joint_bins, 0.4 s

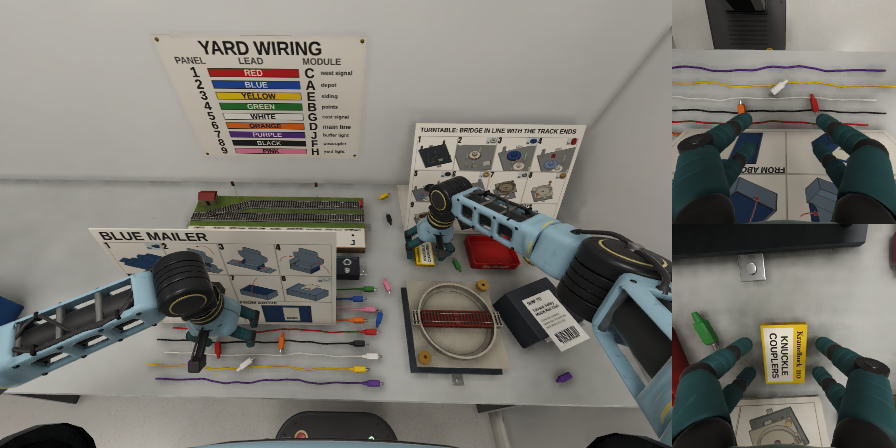R joints 58 28 -82 53 71 -67 -60, 549 -233 821, 0 0 -100, 5 100 0, 65, tips 19 -40 131, 19 41 131, -19 40 131, -19 -40 131. L joints 15 61 -49 134 48 -89 -29, 298 211 914, 0 0 -100, 0 100 0, 66, tips 19 41 131, 19 -41 131, -19 -41 131, -19 41 131. Torso joints 812. Base. Head 1 53. Camera 128 1 1503, 60 1 -80, 2 -100 0

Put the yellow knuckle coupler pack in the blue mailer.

127 126 128 124 128 129 126 128 128 134 128 128 122 128 128 122 128 128 133 128 128 127 128 127 128 128 128 151 128 128 128 128 128 128 128 128 128 128 128 128 128 128 128 128 128 128
